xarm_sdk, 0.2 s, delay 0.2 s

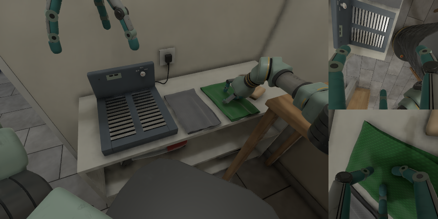R 741 -7 645, 34 34 -87, -62 -62 -49, 44, tips 0 -31 147, 26 14 146, -26 14 146. L 343 294 1004, 0 0 -100, 0 -100 0, 142, tips 0 82 147, 71 -41 147, -71 -41 147. Head 25 45. Camera 98 35 1124, 64 29 -71, 42 -91 0
right.set_servo_cartesian([740.6, -7.0, 645.1, -150.9, 0.0, -44.8])
right.set_gripper_position(265)
right.move_thumb(0.0, -31.1, 146.9)
right.move_index(26.0, 14.2, 146.0)
right.move_middle(-26.3, 14.0, 146.0)
left.set_servo_cartesian([343.2, 294.2, 1004.2, 179.9, 0.1, 0.0])
left.set_gripper_position(850)
left.move_thumb(0.0, 82.0, 146.6)
left.move_index(71.1, -41.0, 146.5)
left.move_middle(-71.1, -41.0, 146.5)
head.move(24.7, 44.9)

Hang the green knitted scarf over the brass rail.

right.set_servo_cartesian([741.2, -6.5, 646.1, -151.0, 0.0, -44.8])
right.set_gripper_position(283)
right.move_thumb(0.0, -31.2, 146.9)
right.move_index(28.3, 16.3, 147.5)
right.move_middle(-27.5, 16.7, 147.3)
left.set_servo_cartesian([344.1, 294.3, 1003.7, 179.9, 0.1, 0.1])
